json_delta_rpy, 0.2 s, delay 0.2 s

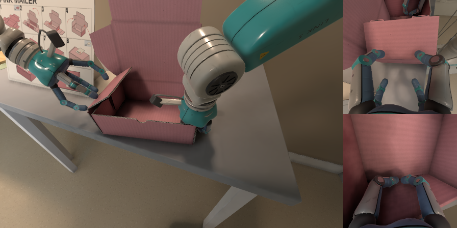R 420 -46 818, 37 -3 -93, 60 -75 27, 12, tips 0 -13 122, 12 0 122, 0 13 122, -12 0 121. L 460 225 883, 8 -69 -71, -79 -48 38, 84, tips 0 48 123, 49 0 123, 0 -49 123, -49 0 123. Base. Head 2 44. Camera 158 4 1097, 72 3 -69, 4 -100 0

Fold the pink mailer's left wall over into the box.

{"right": {"grip": 0.00}, "left": {"position": {"x": -2.4, "y": -15.6, "z": -2.2}, "rotation": {"roll": 3.1, "pitch": -1.0, "yaw": 0.7}, "grip": 0.57, "thumb": {"thumb_x": 0.0, "thumb_y": -6.7, "thumb_z": -0.7}, "index": {"index_x": -9.6, "index_y": 0.0, "index_z": -0.4}, "middle": {"middle_x": 0.0, "middle_y": 9.9, "middle_z": -0.5}, "ring": {"ring_x": 10.2, "ring_y": 0.0, "ring_z": -0.7}}}
